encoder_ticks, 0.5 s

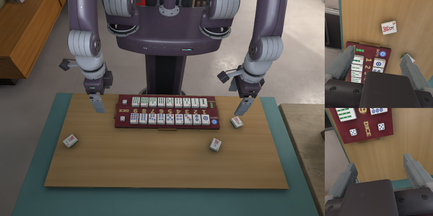R joints 7 6 32 107 0 35 -97, 385 -227 149, 1 0 -100, 100 0 1, 94. L joints 8 8 28 110 0 34 83, 383 232 147, 0 0 -100, 100 0 0, 94. Torso joints 647. Base. Camera 800 -38 710, -56 2 -83, -1 100 3
2124,2111,2411,3268,2044,2445,949,94,2134,2138,2369,3297,2048,2433,2988,94,647,0,0,2048

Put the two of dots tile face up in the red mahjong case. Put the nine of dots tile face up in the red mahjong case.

done
